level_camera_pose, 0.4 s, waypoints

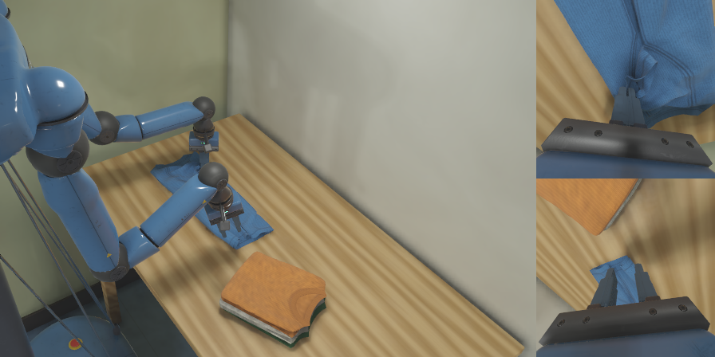R -38 1108 1112, 20 97 16, -91 24 -33, 33. L -143 1178 1484, 0 100 0, -100 0 -5, 2. Base. Camera 2016, 4 64 77, 100 -6 0
R490777528520597516409524467033 L464794621500600500400500495002 B500500500

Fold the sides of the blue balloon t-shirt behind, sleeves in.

R494781535511599510412515455030 L464794621500600500400500495000
